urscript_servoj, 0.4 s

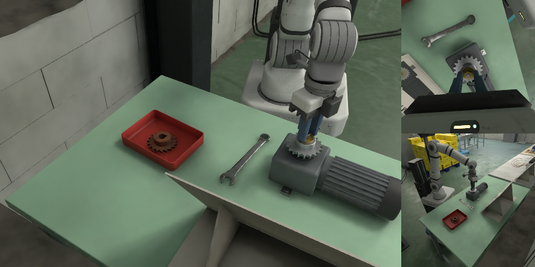R joints -9 6 114 0 61 -41, 470 69 143, -1 0 -100, -77 64 1, 25. Torso joints 401. Camera 1118 -13 686, -72 -18 -67, -26 97 1
servoj([-0.1638, 0.0962, 1.9876, 0.0040, 1.0641, -0.7148])
rq_move(196)
set_torso([0.401])

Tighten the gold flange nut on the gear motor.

servoj([-0.1670, 0.0955, 1.9898, -0.0028, 1.0639, -1.5803])
